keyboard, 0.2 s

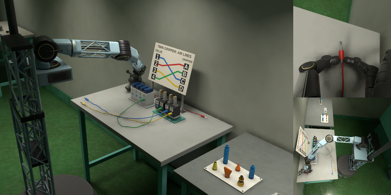R -131 1105 2651, -27 84 48, 68 -19 71, 9, tips 0 -18 159, 30 124 157, 0 14 161, -30 124 157. Base. Camera 1116, 0 41 91, 100 0 0

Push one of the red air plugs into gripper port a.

> x9 thumb 0 -2 -2 middle 0 -1 -3 ring 0 -1 1
